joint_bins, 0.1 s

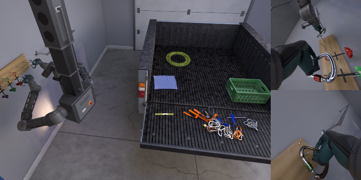R joints 100 45 -85 90 14 -59 153, 767 -236 516, 90 41 -13, 43 -89 18, 0, tips 17 34 106, 19 53 108, 7 45 63, -10 43 56. L joints 66 26 -45 122 6 -63 -26, 586 46 523, 97 23 1, -22 93 -28, 0, tips 18 -35 106, 19 -55 107, 6 -44 63, -10 -43 55. Torso joints 312. Base. Camera -980 909 1517, 29 -71 -64, -93 -37 -1

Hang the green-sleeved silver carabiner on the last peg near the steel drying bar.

126 125 128 123 126 130 128 0 128 128 128 128 128 128 128 128 128 128 128 128 128 128 128 128 128 128 128 1 128 128 128 128 128 128 128 128 128 128 128 128 128 128 128 128
